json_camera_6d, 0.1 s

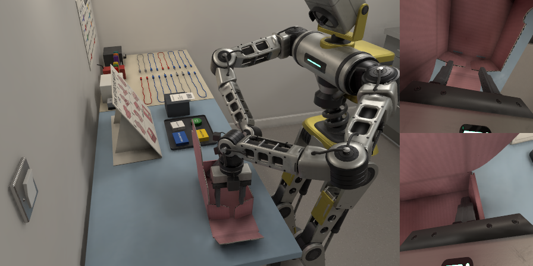R 38 144 1209, -63 66 41, -16 -63 76, 0. L 89 205 1017, 1 85 53, 99 -8 11, 60. Base. Camera 789, -3 -85 -52
{"right": {"position": [0.038, 0.144, 1.209], "rotation": [-0.761, -0.412, -0.501, -0.162, -0.627, 0.762], "gripper": 0.000}, "left": {"position": [0.089, 0.205, 1.017], "rotation": [-0.138, -0.521, 0.843, 0.990, -0.083, 0.110], "gripper": 0.060}, "base": [0.000, 0.000, 0.000]}

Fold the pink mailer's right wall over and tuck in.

{"right": {"position": [0.034, 0.141, 1.214], "rotation": [-0.759, -0.407, -0.508, -0.161, -0.639, 0.752], "gripper": 0.000}, "left": {"position": [0.093, 0.220, 1.026], "rotation": [-0.137, -0.517, 0.845, 0.990, -0.103, 0.098], "gripper": 0.062}, "base": [0.000, 0.000, 0.000]}
